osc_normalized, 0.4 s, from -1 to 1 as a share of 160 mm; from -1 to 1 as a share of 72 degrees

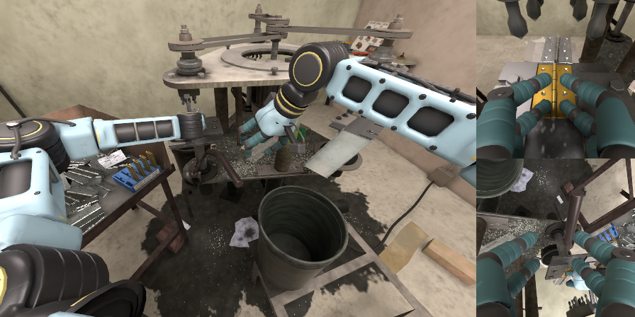R 473 179 298, 9 44 -89, -78 58 21, 39, tips 19 -28 131, 19 28 131, -19 28 131, -19 -28 131. L 597 497 219, 67 60 -44, 67 -75 0, 8, tips 18 12 131, 19 -12 131, -19 -13 131, -19 13 131. Base. Head 29 40. Camera 128 43 571, 67 36 -65, 48 -88 0

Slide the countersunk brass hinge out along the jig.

[0.000, 0.000, 0.000, 0.000, 0.000, 0.000, 0.29, 0.000, 0.000, 0.000, 0.000, 0.000, 0.000, 0.000, 0.000, 0.000, 0.000, 0.000, 0.000, 0.009, 0.004, 0.000, 0.000, 0.000, 0.000, 0.85, 0.000, 0.000, 0.000, 0.000, 0.000, 0.000, 0.000, 0.000, 0.000, 0.000, 0.000, 0.000, 0.000, 0.000, 0.000, 0.000, 0.000]
